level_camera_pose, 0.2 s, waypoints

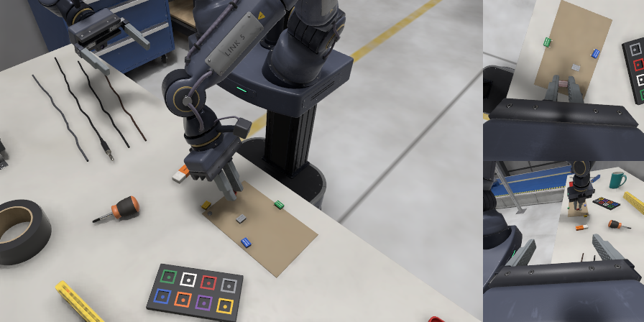R -266 449 761, 75 36 -55, -61 6 -79, 110. L -19 579 474, 36 91 -21, -50 0 -87, 17. Camera 1486, 0 72 69, 100 0 0
R434612440575536445439506421110 L495645368536591479450500413017

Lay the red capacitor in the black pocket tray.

L494643364533591475440500420013
